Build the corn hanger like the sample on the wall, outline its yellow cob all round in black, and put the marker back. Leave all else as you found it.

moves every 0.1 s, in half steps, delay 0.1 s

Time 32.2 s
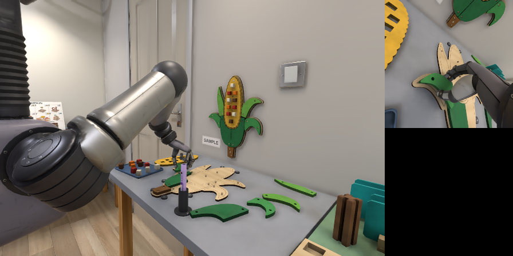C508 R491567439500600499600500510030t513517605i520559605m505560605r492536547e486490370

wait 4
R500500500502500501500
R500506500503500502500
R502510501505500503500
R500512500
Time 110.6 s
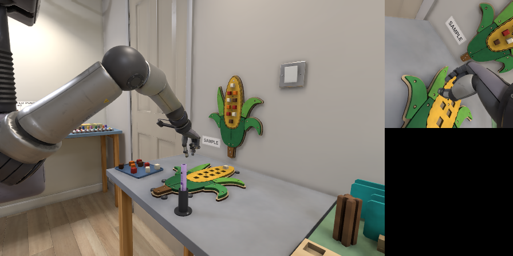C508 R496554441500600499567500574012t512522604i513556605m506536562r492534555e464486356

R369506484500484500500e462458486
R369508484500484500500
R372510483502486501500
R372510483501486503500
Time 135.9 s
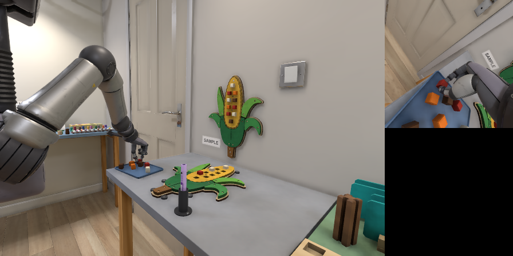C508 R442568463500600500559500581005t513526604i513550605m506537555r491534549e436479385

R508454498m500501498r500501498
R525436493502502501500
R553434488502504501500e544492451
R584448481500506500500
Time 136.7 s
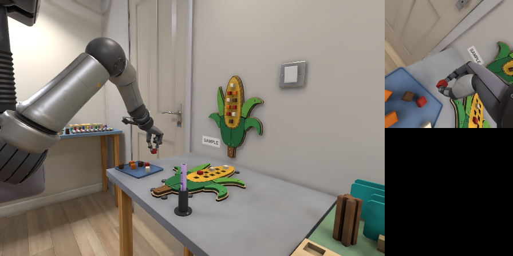C508 R462554459500600501563500578006t513526604i513550605m506538553r491536547e447477373

R623494473498512499500e554530469
R625496474498512499500
R626500472500512500500
R626504472500512500500
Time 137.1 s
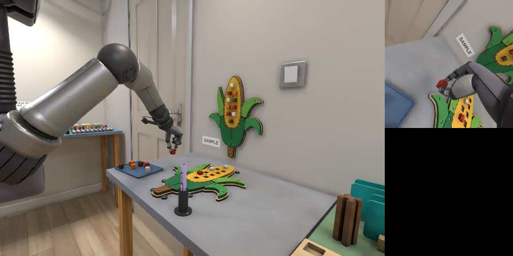C508 R483553454500600500568500573006t513526604i513550605m506538553r491536547e456482367

R623506473501512498500
R622508475501510498500
R620512474501510498500
R623514473500510500500e541558496
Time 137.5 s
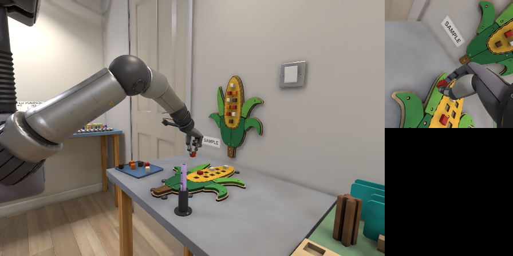C508 R505555449500600500573500569006t513526604i513550605m506538553r491536547e464489365

R613520474500508500500e537560503
R600530478499506497500e532560509
R571538485499506497500
R539542492
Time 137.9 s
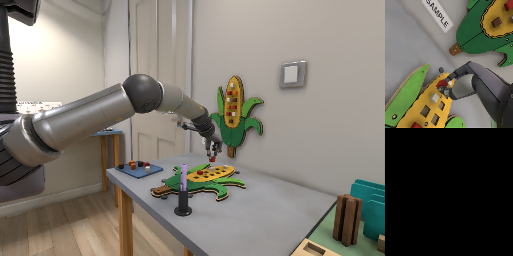C508 R524559445500600500576500565006t513526604i513550605m506538553r491536547e470499365

R515534497
hold
hold
hold
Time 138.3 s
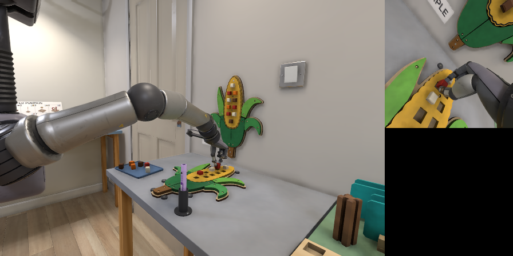C508 R528565444500600500577500564006t513526604i513550605m506538553r491536547e472503366

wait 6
R496498500
hold
hold
R497498501
hold
hold
hold
R497498501
R497500501497502498500
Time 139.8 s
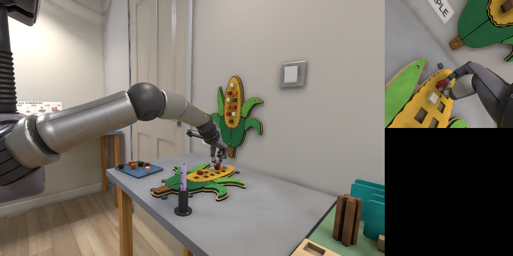C508 R528565444500600500577500564006t513526604i513550605m506538553r491536547e472503366

R499504502
R499508502
R500512500
R498512499t500514495r500501500
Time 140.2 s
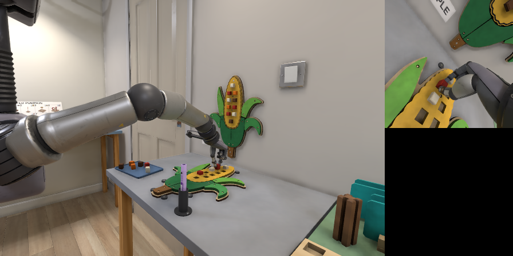C508 R528566444501600498577500564006t513526604i513550605m506538553r491536547e472504367

R496510500
hold
R497500501
hold
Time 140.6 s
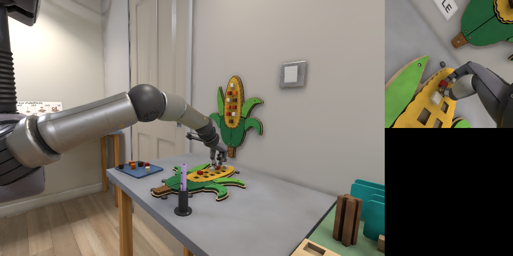C508 R528568444501600498577500564005t511526604i513550605m506538553r491536547e472504368

hold
Rt502513496i502489496
Rt501506499i501495499
Rt500499500i500501500
Rt500498500i500501500
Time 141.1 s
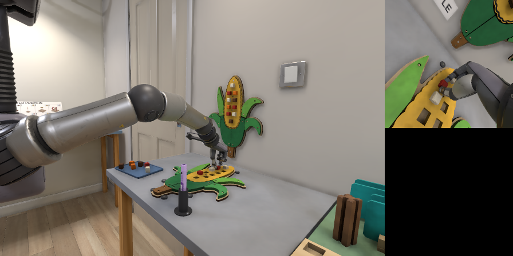C508 R528568444501600498577500564006t512526604i513551605m506538553r491536547e472504368

Rt500497500i500502500
Ri500502500
hold
Rt501500500i500502500m500499504r500499503
Ri500502500m500500505r500499504
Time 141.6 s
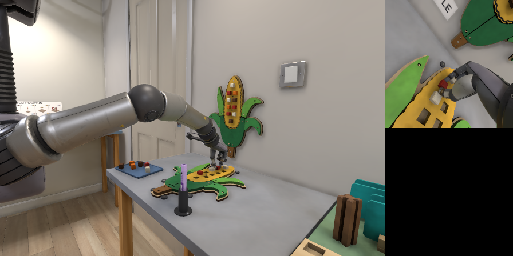C508 R528568444501600498577500564011t511523604i513554605m506538553r491536547e472504368

Rt501500500m500499504r500499504
Rm500500502r500499504
Rm500500502r500499504
hold
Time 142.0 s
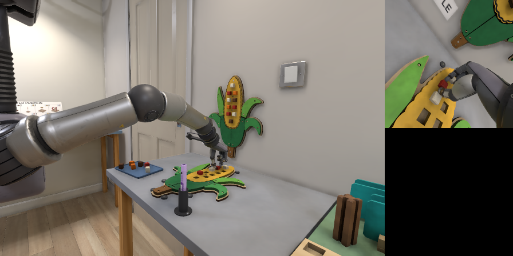C508 R528568444501600498577500564011t512523604i513556605m506537558r491535553e472504368

Rm500500502
hold
R497492501m500500502
R496474500r500499501
R487456502m500500502
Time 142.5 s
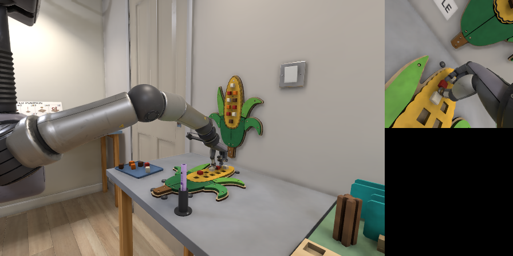C508 R528567444501600498577500564011t512523604i513556605m506537560r491534555e472504368

R464440503500496500500
R436440508500490500500
R406452511500486500500e480446470
R385470513500482500500
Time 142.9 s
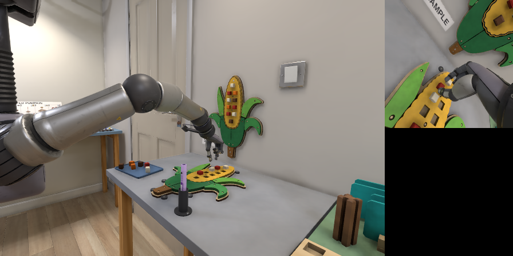C508 R521558445501600498575500566011t512523604i513556605m506537562r491533556e470499366

R372482515502480501500
R369488516502476501500
R369492516502476501500
R370496514499474502500e472464493
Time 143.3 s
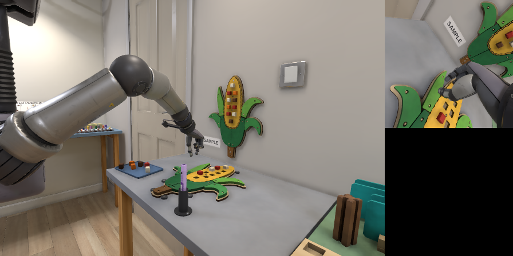C508 R500555448501600499566499575011t512523604i513556605m506537562r491533556e465489362

R369500516499474502500e473470499
R369502516501474503500e473474503
R369506516501474503500e469474510
R369508516502476501500e465474517
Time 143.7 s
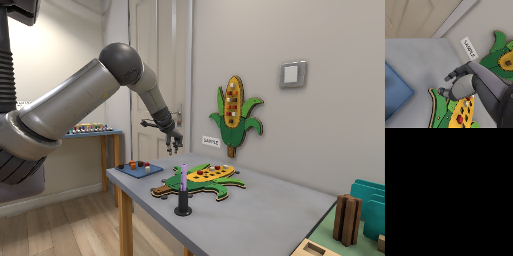C508 R478555451501600500554500584011t512523604i513556605m506537562r491533556e460483362

R369510516500478500500
R374512516499480502500
R385516513499482502500
R405522510499486502500
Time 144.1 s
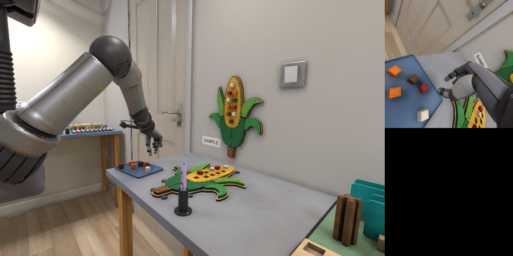C508 R457557454500600500543500590011t512523604i513556605m506537562r491533556e453479365

R432528507500490500500
R459528504
R480520503
hold
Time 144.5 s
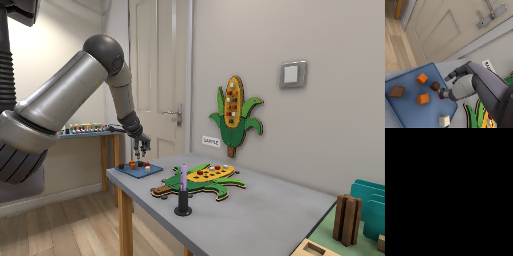C508 R446562455500600500538500593011t512523604i513556605m506537562r491533556e447476371

hold
hold
R500500500
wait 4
R500500500
hold
hold
R500512500500498500500e509506505
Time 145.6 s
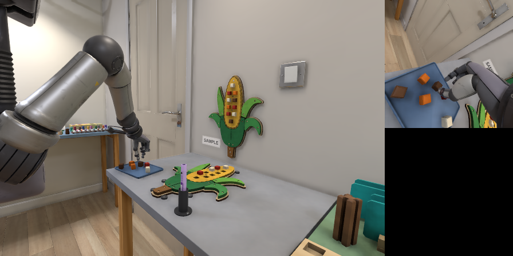C508 R445563455500600500538500593011t512523604i513556605m506537562r491533556e446476372

R500522500500496500500
R498530499
R498526499
R497518501
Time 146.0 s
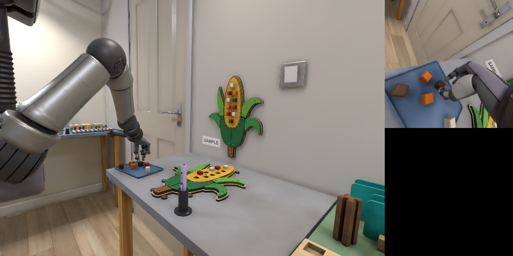C508 R446566455500600500536500593011t512523604i513556605m506537562r491533556e447477373

hold
hold
hold
Rt500503500i500496500
Rt500504500i500495500
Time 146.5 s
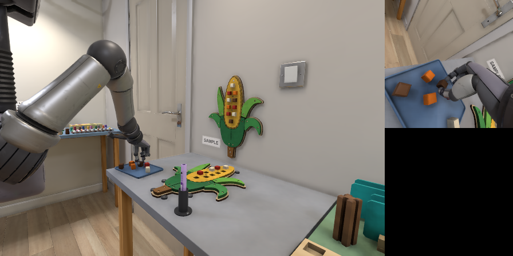C508 R445568455500600500536500593011t512523604i513556605m506537562r491533556e447478375

Ri500495500
Rt500501501i500496500
Rt501504499i501494498r500500499
Rt501510497i501490496m500500498r500500498
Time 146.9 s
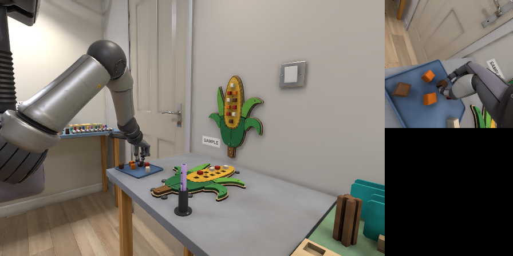C508 R445568455500600500536500593007t512525605i513552606m506537562r491533556e447478375

R498500499t501514495i502487495m500500497r500500497
hold
Rt501514496i502487496m500500497r500500498
Rr500500498
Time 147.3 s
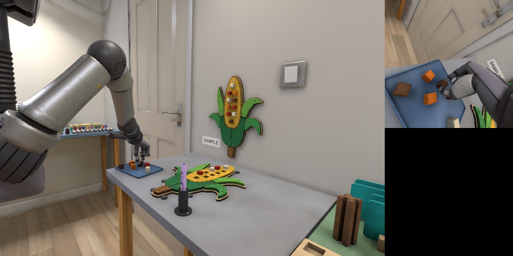C508 R445568455500600500536500593005t512526604i513551605m506537559r491533553e447478375

Rm500500497r500500498
hold
Rm500500497r500501498
R500490500
R500472500
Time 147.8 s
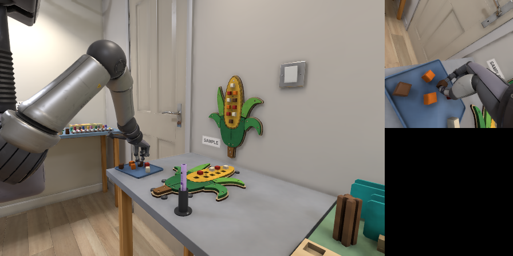C508 R445568455500600500536500593005t512526604i513551605m506537555r491534550e447478375

R509450496500502500500m500501498r500501498
R524434486500506500500
R550434468500512500500
R579450453500518500500e535496426
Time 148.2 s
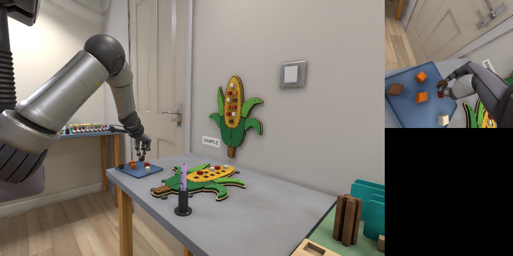C508 R448560454500600500538500592006t512526604i513551605m506538553r491535548e448476370

R600468441500522500500r500501499
R610484436500526500500
R613490435500528500500
R613496435500530500500e526510441
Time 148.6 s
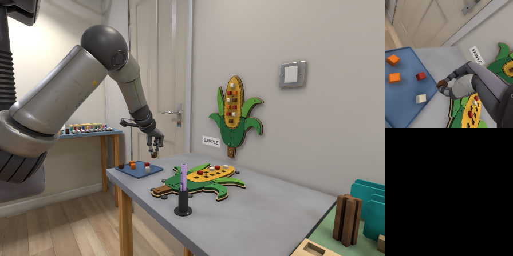C508 R465554444500600500550500587006t512526604i513551605m506538553r491536547e453476358

R613500435500530500500e526514446
R615506434498530499500e526518450
R614510433498530499500e525520456
R613512435498528499500
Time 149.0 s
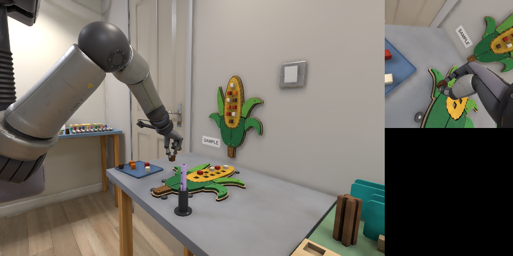C508 R484555432500600500564500576006t512526604i513551605m506538553r491536547e458478348

R605520440500524500500
R592530446500520500500
R568540460500514500500
R539544476499510497500
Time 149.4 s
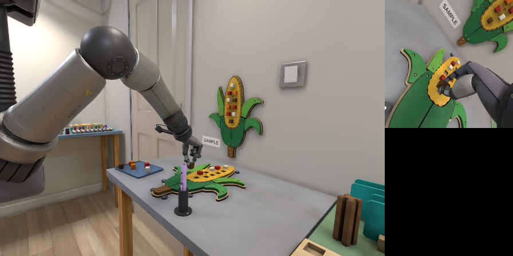C508 R502559422499600500574500567006t512526604i513551605m506538553r491536547e462482342

R515538490e510512510
Re506506506
R499508502500500500500
hold
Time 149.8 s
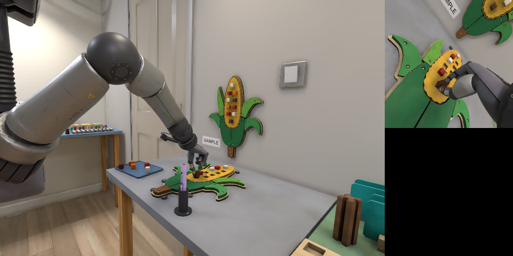C508 R506565420500600500576500564006t512526604i513551605m506538553r491536547e464484343

R497498501
hold
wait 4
R497498501498502499500
R497502501
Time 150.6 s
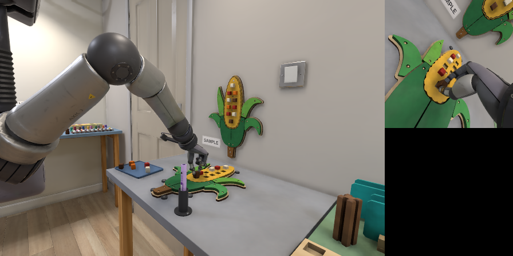C508 R505565420500600500576500565006t512526604i513551605m506538553r491536547e464485343

R499508502
R499512502
R497512501
R497510501
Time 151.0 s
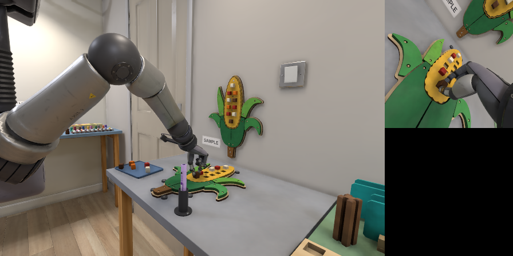C508 R506566420500600500577500564006t512526604i513551605m506538553r491536547e464484344

hold
hold
hold
R497498501t502512496i502488496
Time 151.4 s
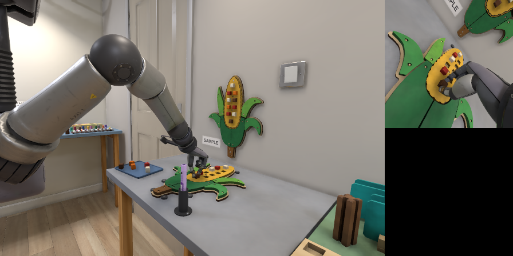C508 R505567420500600500577500564006t512526604i513551605m506538553r491536547e464485345

Rt501506498i501494498
Rt500499500i500501500
Rt500498500i500502500
Rt500497500i500503500
Rt500497500i500503500
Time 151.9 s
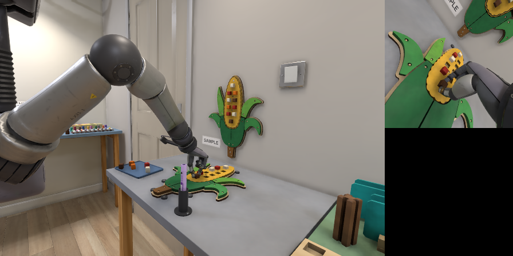C508 R505567420500600500577500564008t512525604i513553606m506538553r491536547e464485345

Ri500503500m500500501
Rt500499500m500499504r500499504
Rm500498506r500498505
Rm499499506r500498506
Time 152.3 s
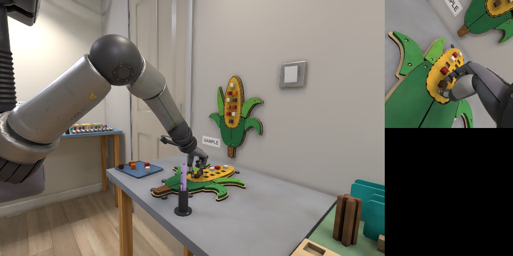C508 R505567420500600500577500564012t512522604i513556606m506537554r491536548e464485345

Rm499500505r500499504
Rr500500503
hold
Rm500500501
